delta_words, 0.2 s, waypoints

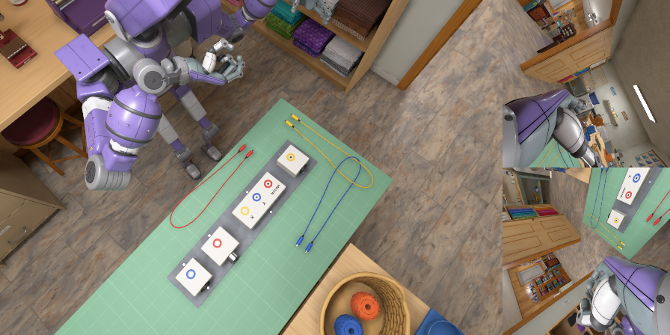R -38 581 502, 72 -31 62, 51 84 -17, 10, tips 17 29 107, 18 65 108, 6 43 74, -10 40 66. L 185 723 769, -2 -15 -99, -99 -12 4, 96, tips 15 12 123, 21 -106 124, 4 -106 125, -13 -107 122. Base. Camera 1066, -1 95 32, 100 1 0

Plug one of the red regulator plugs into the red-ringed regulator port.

R left 9 down 16 away 32 tipaway 26 ccw 10 tipleft 11 close 1t500500500i500500500m501500500r500500500 L right 0 B500500500
